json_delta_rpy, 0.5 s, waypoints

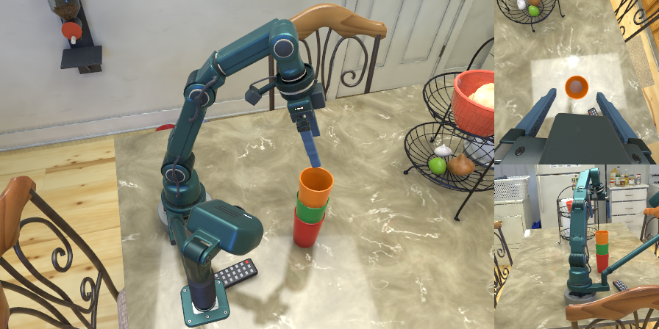R 272 -137 1119, 32 -13 -94, -36 -93 0, 80. Camera -6 -641 1633, 18 68 -71, 97 -25 1

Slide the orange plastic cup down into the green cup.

{"arm": {"position": {"x": -5.0, "y": 2.3, "z": 7.3}, "rotation": {"roll": 0.1, "pitch": 0.1, "yaw": 0.0}}}
